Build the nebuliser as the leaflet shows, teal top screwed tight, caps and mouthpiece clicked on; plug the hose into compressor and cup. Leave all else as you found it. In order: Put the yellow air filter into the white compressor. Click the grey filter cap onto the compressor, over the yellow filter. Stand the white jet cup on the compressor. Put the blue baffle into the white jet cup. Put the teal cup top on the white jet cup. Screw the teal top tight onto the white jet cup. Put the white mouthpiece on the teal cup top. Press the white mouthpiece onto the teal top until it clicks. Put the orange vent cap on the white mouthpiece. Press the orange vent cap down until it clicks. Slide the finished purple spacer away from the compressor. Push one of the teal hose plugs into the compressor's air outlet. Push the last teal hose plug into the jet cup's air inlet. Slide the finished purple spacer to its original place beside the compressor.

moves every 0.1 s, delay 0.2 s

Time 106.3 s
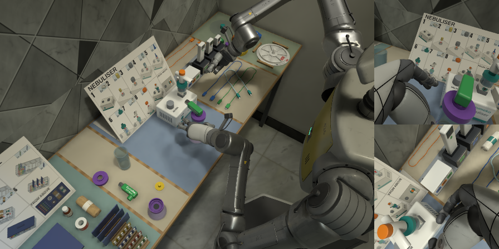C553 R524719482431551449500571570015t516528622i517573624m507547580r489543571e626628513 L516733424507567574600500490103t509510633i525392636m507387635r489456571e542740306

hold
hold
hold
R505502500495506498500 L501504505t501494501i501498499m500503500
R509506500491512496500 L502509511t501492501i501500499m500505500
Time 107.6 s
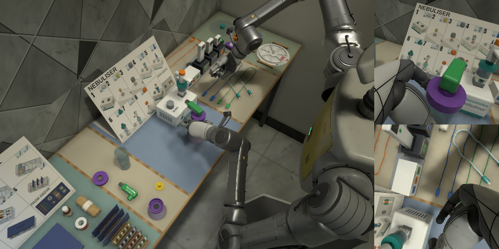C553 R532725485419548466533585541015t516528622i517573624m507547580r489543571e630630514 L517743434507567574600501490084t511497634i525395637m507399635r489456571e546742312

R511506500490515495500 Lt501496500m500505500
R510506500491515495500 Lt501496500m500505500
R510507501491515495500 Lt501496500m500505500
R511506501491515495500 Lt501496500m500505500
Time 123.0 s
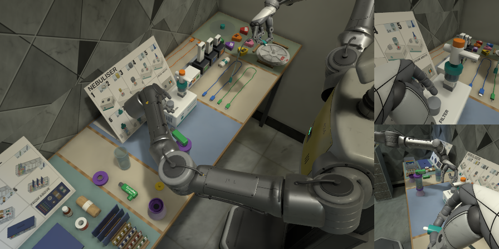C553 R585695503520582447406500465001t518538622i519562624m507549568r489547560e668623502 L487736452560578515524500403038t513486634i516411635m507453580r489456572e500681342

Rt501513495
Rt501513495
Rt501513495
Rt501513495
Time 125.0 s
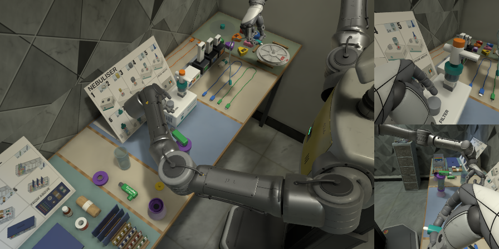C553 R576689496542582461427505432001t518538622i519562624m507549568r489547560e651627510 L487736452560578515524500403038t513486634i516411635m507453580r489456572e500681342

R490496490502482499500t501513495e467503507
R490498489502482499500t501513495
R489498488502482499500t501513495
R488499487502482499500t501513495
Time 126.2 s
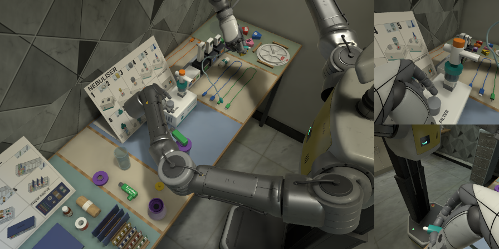C553 R561688484557581513502515401001t518538622i519562624m507549568r489547560e611629512 L487736452560578515524500403038t513486634i516411635m507453580r489456572e500681341

R489498487502482500500t500513495
R489498487502482500500t500513495
R489499487502482501500t500513495
R490499487502482501500t500513495
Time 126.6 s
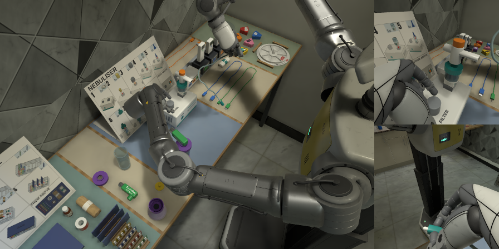C553 R555688480551580531529517406001t518538622i519562624m507549568r489547560e598628509 L487736452560578515524500403038t513486634i516411635m507453580r489456572e500681341

R490499487502483501500t500513495
R490499487502482502500t500513495e476494488
R490499487501482502500t500513495e477488486
R490498487501482502500t500513495e477485484
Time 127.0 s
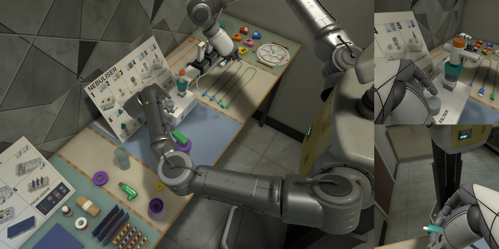C553 R550688476539580546553521418001t518538622i519562624m507549568r489547560e589626505 L487736452560578515524500403038t513486634i516411635m507453580r489456572e500681341

R491499487502482502500t500513495e478484483
R491499487502482502500t500513495e480484483
R490499488502482502500t500513495e480484482
R490499488501482502500t500513495e481484481
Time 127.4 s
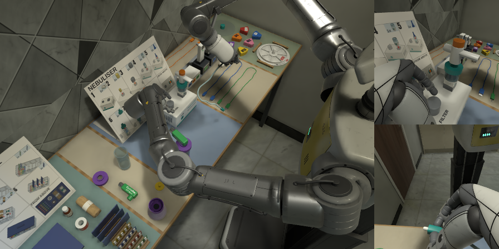C553 R544688471523579556573524436001t518538622i519562624m507549568r489547560e580619498 L487736452560578515524500403038t513486634i516411635m507453580r489456572e500681341

R491499488501483502500t500513495e483484481
R491499489502482502500t500513495e485488483
R491499489502482502500t500513495i503486493e485494485
R490499488501482501500t500513495
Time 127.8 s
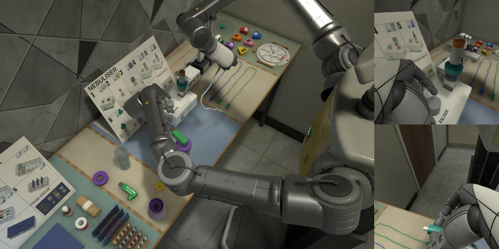C553 R538688467502578563588528462001t518538622i519562624m507549568r489547560e574612490 L487736452560578515524500403038t513486634i516411635m507453580r489456572e500681342

R490499489501482501500t500513495
R489500488501482502500t500513495
R487500486501482503500t500513495
R486500485500482503500t500513495
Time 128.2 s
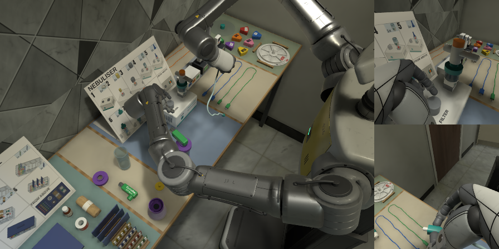C553 R532688462483577562595530488001t518538622i520562624m507549568r489547560e569610486 L487736452560578515524500403038t513486634i516411635m507453580r489456572e500681342

R485501485500482502500t500513495
R484501485500482502500t500513495
R484501485500482502500t500513495
R485501486499482502500t501513495
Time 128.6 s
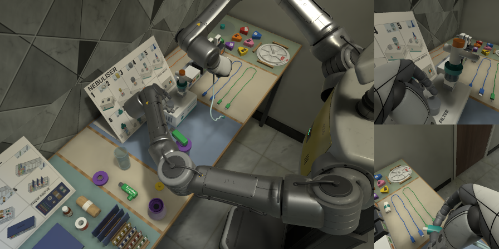C553 R525689457467576556594533511001t518538622i520562624m507549568r489547560e565609481 L487736452560578515524500403038t513486634i516411635m507453580r489456572e500681342

R485501486499482503500t501513495
R484501486500482503500t501513495e493497490
R484502486500482502500t501513495e494497491
R487502488500485502500t501513495
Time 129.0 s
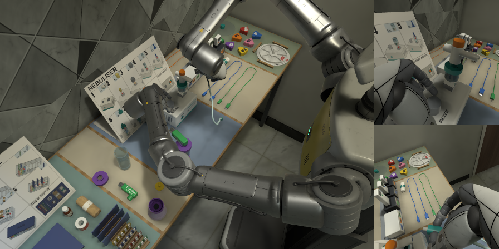C553 R517690450450575544586536536001t518538622i520562624m507549568r489547560e562608477 L487736452560578515524500403038t513486634i516411635m507453580r489456572e500681342

R490501490499488502500t501513495
R494500494499492501500t501513495
Rt501513495
Rt501513495
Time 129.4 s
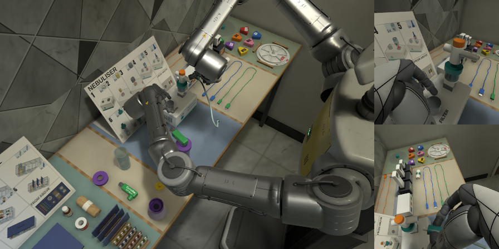C553 R511691446442574533577538551001t518538622i520562624m507549568r489547560e561607475 L487736452560578515524501403038t513486634i516411635m507453580r489456572e500681342

Rt501513495
hold
hold
hold
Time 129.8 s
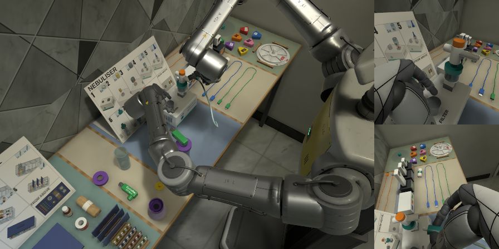C553 R511691446441574533577538551001t518538622i520562624m507549568r489547560e561607475 L487736452560578515524501403038t513486634i516411635m507453580r489456572e500681342

hold
R501506499500498500500
R501515499500496501500
R502528500500494501500
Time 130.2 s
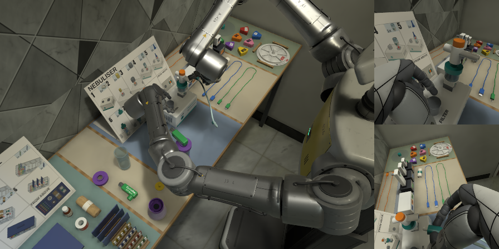C553 R511692446441574532576538552001t518538622i520562624m507549568r489547560e561608476 L487736452560578515524501403038t513486634i516411635m507453580r489456572e500681342

R502538500500491501500
R502542500499489501500
R502543501499489501500
R502543501499489501500e491525502
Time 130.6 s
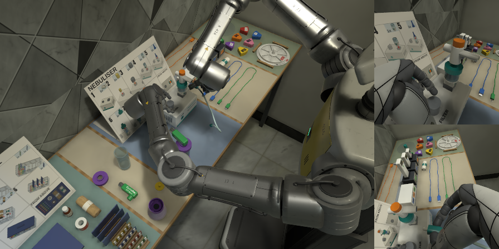C553 R511708446436573524569540561001t518538622i520562624m507549568r489547560e557616477 L487736452560578515524501403038t513486634i516411635m507453580r489456572e500681342

R502543500499489501500e491525501
R502542500499489501500e492527502
R502542500499489501500 L502500498
R502541500499493500500 L502506498
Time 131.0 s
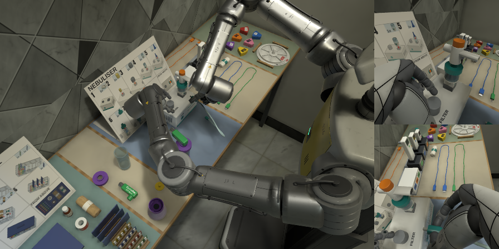C553 R511727446432572512557542571001t518538622i520562624m507549568r489547560e553627478 L487736452560578515524501403038t513486634i516411635m507453580r489456572e500681342

R502540500 L502512498499500500500
R501539499500499500500 L501511499
R501538499 L501508499
R501538499e491530491 L501506498
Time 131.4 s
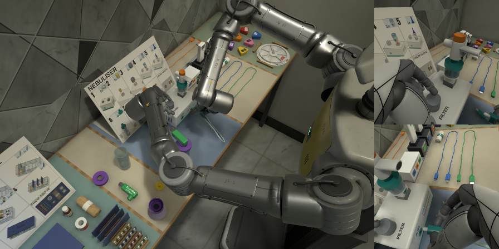C553 R511745446431572507552542574001t518538622i520562624m507549568r489547560e550641477 L487740452561578515524500403038t513486634i516411635m507453580r489456572e501683343

R500536501 L501506498
R494529504 L502505498
R488521508 L502507498i499500500
R486512510 L502509499
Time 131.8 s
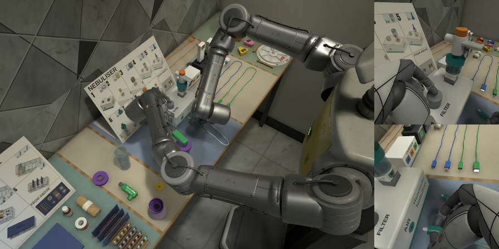C553 R510761447431572507552542574001t518538622i520562624m507549568r489547560e547653475 L487742452560578516524501403038t513486634i518411635m507453580r489456572e502685344

R488506509 L503510499i497500500
R493502505
hold
R500499501 Li496499501
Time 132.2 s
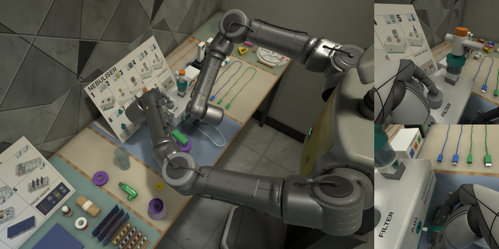C553 R505765450431572507552542574001t518538622i520562624m507549568r489547560e548655475 L487742452560578517525503403038t512487634i519412635m507453580r489456572e502686344

hold
hold
Rt504513495i501487493 Li495498500
hold
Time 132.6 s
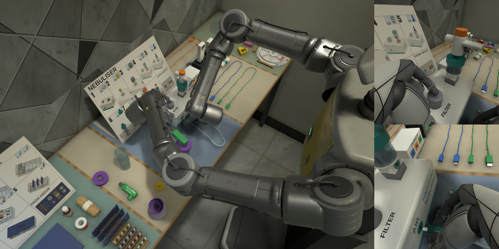C553 R505765451431572507552542574001t518538622i520562624m507549568r489547560e548655475 L486742452560578518525503403038t512487634i518412636m507453580r489456572e502686344

R500500502 Li494498500
hold
hold
Li494497499
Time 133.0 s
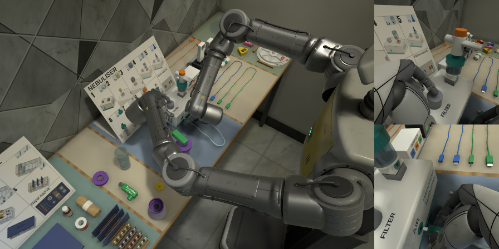C553 R505765451431572507552542574001t518538622i519562624m507549568r489547560e548655475 L487742452560578518524503403037t513487634i517413636m507453580r489456572e502686344

hold
R499499500499501498500
R498498499497503495500 Li494497500
R497498500496504495500
R496499502
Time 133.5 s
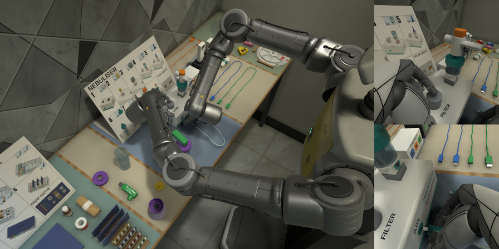C553 R505765451435575507556542572001t518538622i519562624m507549568r489547560e548655476 L487742452560578518524503403037t513487634i516412635m507453580r489456572e502686344

R496500503
R496500502 Li494496500
R497500502
hold
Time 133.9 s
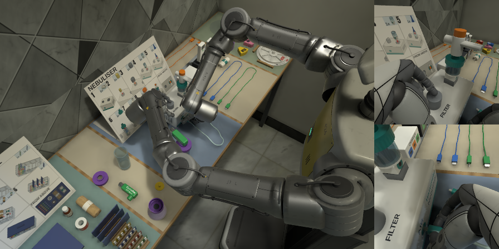C553 R503765452436576507557542570001t518538621i519562623m507549568r489547560e549655476 L487742452560578518524503403038t513487634i516412636m507453580r489456572e502686344

hold
R497501502t504517493i503484491 L501512498i495496499
Rt505527488i505475484m500500501r500499501 L502513498
R497500502t506531484i507471480
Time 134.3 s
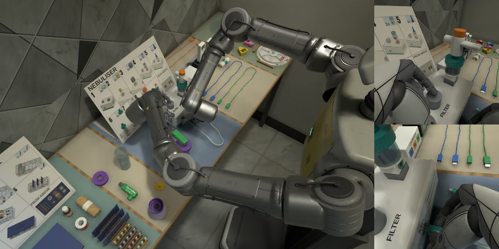C553 R503765452436576507557542570001t518538621i519562623m507549568r489547560e549655476 L487742452560578518524504403038t513487634i516412635m507453580r489456572e502686344

R496500503t506531484
Rt506531483r500501499
R495501504i507471480m500500499 L502512498i495497500
R494501505 L503512498
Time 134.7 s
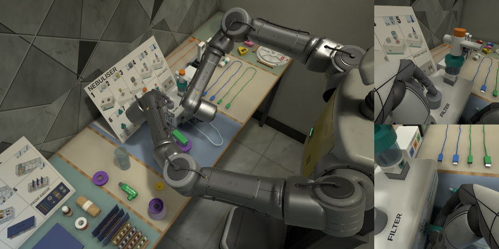C553 R503765452436576507557542570000t518539621i519562623m507549568r489546561e549655476 L487742452560578518524504403038t513487634i516411635m507453580r489456572e502686344

R493501505 L503512498
R492501506 L504512498
R491501507 L504512498
R490501508t504531484i507470479 Li495500501
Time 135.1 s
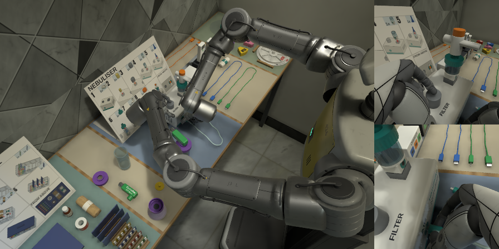C553 R502765452436576507557542570000t518539621i519562623m507549568r489547560e549655476 L487742451560578518525504403040t512487634i516408635m507453580r489456572e502686343

R489501508t504531484 L504512499i496502501
R490501507t504531484 Li496503501
Rt504531485 Li496503500
R495501504t504531485 L503513500i497504500
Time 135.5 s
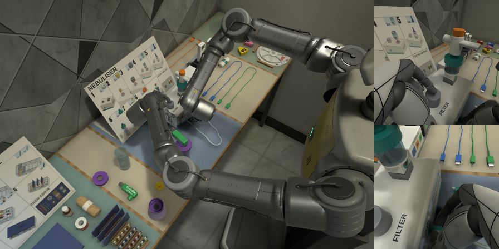C553 R501765453436576507557542570000t518539621i519562622m507549568r489547560e549655477 L488742451559578519525504403040t512487634i515408636m507453580r489456572e502686342

R498500502t504531485 L502513501
Rt504531484 Li497505499
Rt504531484
Rt504531484
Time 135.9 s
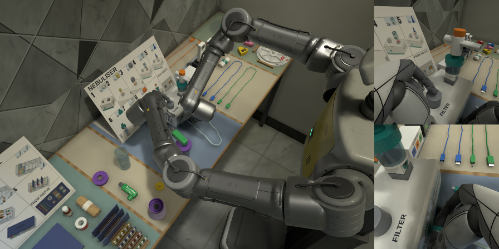C553 R502765453435576507557542570000t518539621i519561623m507549568r489547560e549655477 L487742452560578519525504403038t512487634i517411636m507453580r489456572e502686343

Rt504531484i507471480
R498500502t503524489i505477486 L503511498
Rt501509497i502491496 L503509499496500500500i496504500
R498500501t500499500i500500501 L502505499498500500500
Ri500501500 L501502498
L500499498499500500500
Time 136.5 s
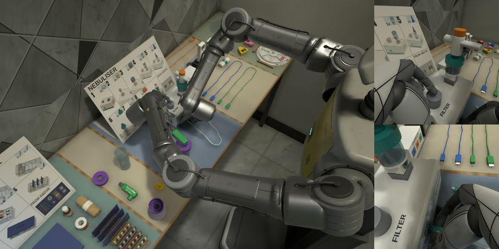C553 R502765453436576507557542570002t518537621i519562623m507549568r489547560e549655477 L487742452559578519525505403038t512487634i516411635m507453580r489456572e502687342

Rt500500499i500500499 L500492498i497503500e496493500
R501499499t500498500i500502500 L501483498i498502501e494487500
Rt499493500i499508500m500499504r500498503 L503468501499501500500i501499500e494482501
Rt498490501i498512500m500499506r500497507 L506456504499503499500i502498500e495477506
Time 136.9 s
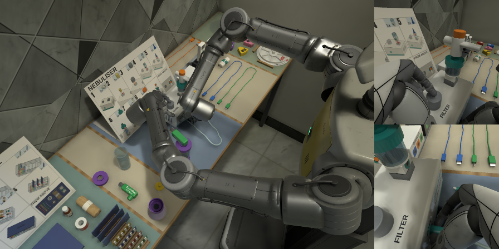C553 R501765453436576507557542570005t517535621i519564623m507549568r489547560e549655477 L487739452559578519525505403037t513487634i514413636m507453580r489456572e500684340

Rt499494501i499509500m500500506r500497507 L507450506499504499500e495472510
R503498498i499503501m500500507r500499506 L507448508498504500500
R508492498m500500506r500500504 L508449511498504500500
R513486498501501500500m500499505r500500503 L510452514499504499500
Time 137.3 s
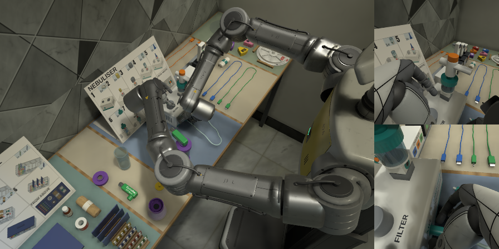C553 R501765453436576507557542570018t516527622i517575623m507548575r489544568e549655477 L489719455561578514520502402038t513486634i516412636m507453580r489456572e497672342

R519482502503503499500 L517469524499504499500
R524481506505505498500r500500501e500486500 L523486532499504499500
R524488512509507496500 L520496528499503500500
R520496517513510494500 L513499518
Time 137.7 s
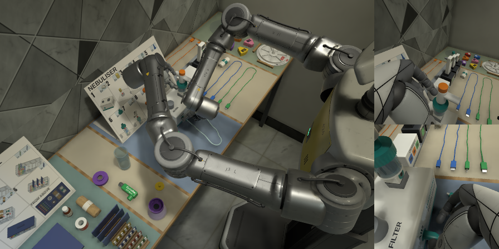C553 R509758454437577512561539569016t516528622i517574624m507547580r489544571e550649478 L495705465562578509514500401038t513486634i516412636m507453580r489456572e501664354

R518503518514512493500 L506500507500500500500
R517506516514512493500 L502499500
R515513514514512492500
R512518512513512492500
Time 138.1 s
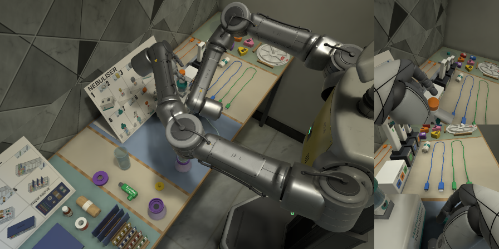C553 R517758462446578533572522565016t516528622i517574624m507547580r489544571e547652474 L499705470562578507513499401038t513486634i516411636m507453580r489456572e504663360

R510519509511510493500
R508516506508508495500
R504508502504504498500
R502501500502501499500
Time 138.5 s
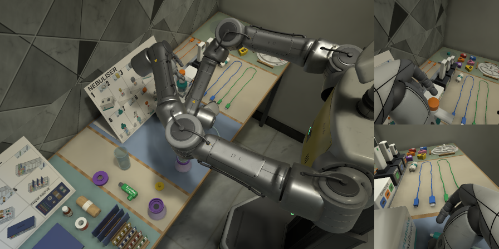C553 R523766469463575555584501554016t516528622i517574624m507547580r489544571e544664468 L499705470562578508513500401038t513486634i516411636m507453580r489456572e504663360

hold
hold
hold
hold
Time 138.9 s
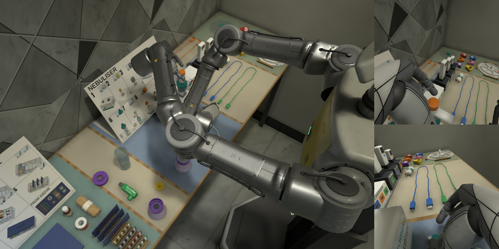C553 R523766469465574557585500553016t516528622i517574624m507547580r489544571e544665468 L499705470562578508513500401038t513486634i516411636m507453580r489456572e504663360

R500499498
L502499497
hold
hold
hold
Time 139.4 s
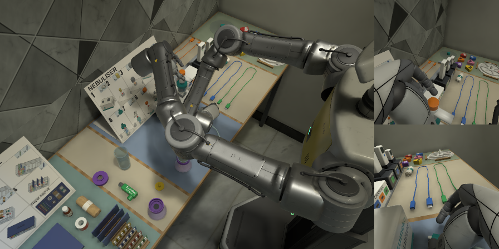C553 R523766469465574557585500553016t516528622i517574624m507547580r489544571e544665467 L499705470562578508513500401038t513486634i516411636m507453580r489456572e504663360

R502507499
R503513499500499501500
R502513499
R501509498
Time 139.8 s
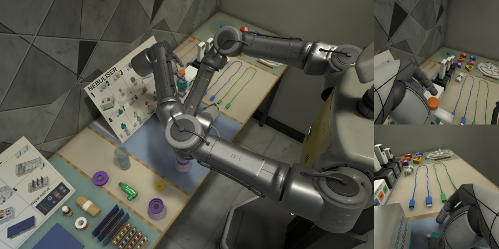C553 R523769469464574557585500553016t516528622i517574624m507547580r489544571e544667467 L499705470562578508513500401038t513486634i516411636m507453580r489456572e504663360

R501506498
R501503499
hold
hold
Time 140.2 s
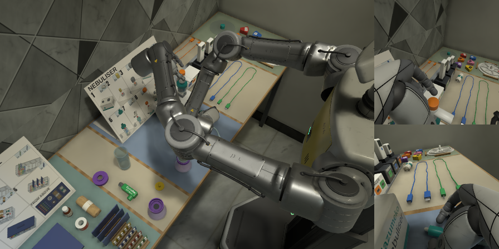C553 R523773469464574557584500554016t516528622i517574624m507547580r489544571e544670466 L499705470562578508513500401038t513486634i516411636m507453580r489456572e504663360

Rt500502500i500498500
Rt501505500i501495500
Ri501495500
Rt501505500i501495500
Rt500504500i500495500
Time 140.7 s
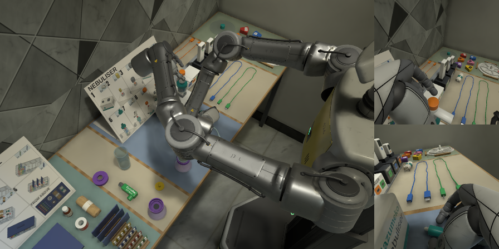C553 R523773469464574557584500554011t517531622i518570624m507547580r489544571e544670466 L499705470562578508513500401038t513486634i516411636m507453580r489456572e504663360

Rt501504500i500495500
R500500499500500500500t501504500i501495500
Rt501504500i501495500
Rt500499500i500499500
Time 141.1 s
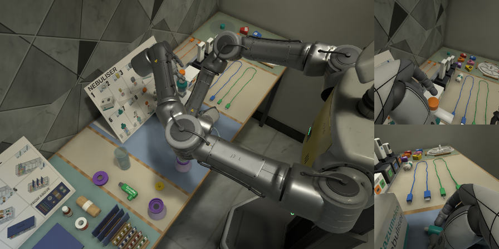C553 R524773469464574556584500554004t517535622i518565624m507547580r489544571e544670466 L499705470562578508513500401038t513486634i516411636m507453580r489456572e504663360

Rt501506498i501494497m500500499r500500499
Rt501512496i502488494m500500497r500500497
Rt502516495i503485492m500500496
R501499499t501515495i502486493r500500497
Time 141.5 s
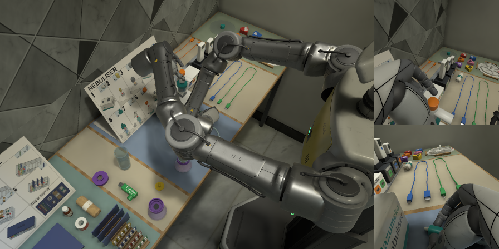C553 R523773469464574556584500554001t517537622i519562623m507547579r489544570e544670466 L499705470562578508513500401038t513486634i516411636m507453580r489456572e504663360

Rt501514495m500500497r500500497
Rt501512496i501488494m500500497r500500497
Rt501510497i502491496m500500497r500500497
Rt501510497m500500497r500501497
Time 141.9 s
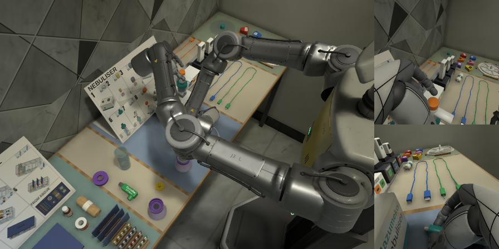C553 R523773469464574556584500554000t518538622i519562623m507547574r489544566e544670466 L499705470562578508513500401038t513486634i516411636m507453580r489456572e504663360

R500498499t501506498i501494497m500500497r500501497 L501500498
R500492499t500506498m500500497r500501497 L501505498501501500500
R500484499t500506498m500501497 L502511498
R500477500498497503500r500501498 L502508498
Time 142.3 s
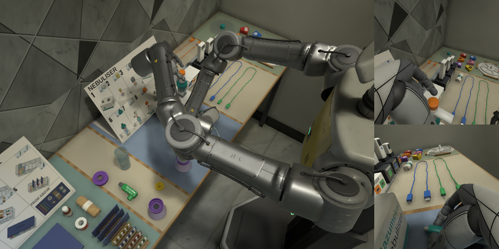C553 R523772469464574556584500554001t517537622i519562623m507547571r489545563e544669466 L499705470562578508513500401038t513486634i516411636m507453580r489456572e504664360

R500473500495494505500 L501502498
R499470501494492507500
R498469502493490509500 L502499498
R497469502492489510500 L502502498
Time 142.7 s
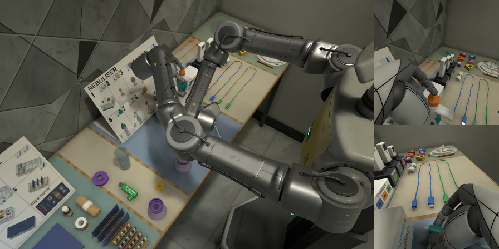C553 R523763469456575550581508559002t517537622i519562623m507548568r489546560e546657473 L499708470563578508512500401038t513486634i516411636m507453580r489456572e505665361

R496470502491489510500 L501505498
R492476503491489509500 L501506498
R486483504492489509500e518477518 L501506498
R479491506492490508500e516485515 L501506498
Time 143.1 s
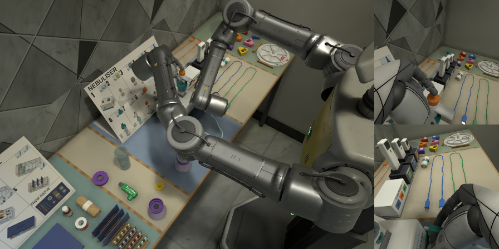C553 R519749470437572529565529570002t517537622i519562623m507548568r489546560e554642483 L499710470563578508512500401038t513486634i516411636m507453580r489456572e505667361

R475496507492491506500e515492514 L501506497
R478499508495494504500t501508497i501493497m500501499r500501500e508497507 L501508497
R485500509t501509497i501492496 L501509498e504500506
R492499506t501508498i501493497
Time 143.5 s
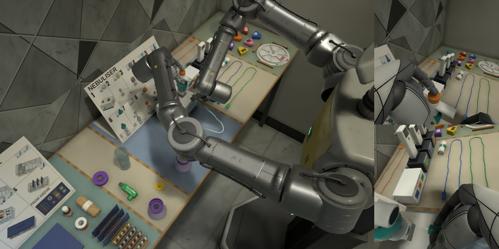C553 R509746472427567513553543574002t517537622i519562623m507548568r489546560e560637488 L499712470562578509512502401038t513486634i518411636m507453580r489456572e506668361

Rt500507498i501494498
Rt500507498
Rt500507498
Rt500507498 Li496501500
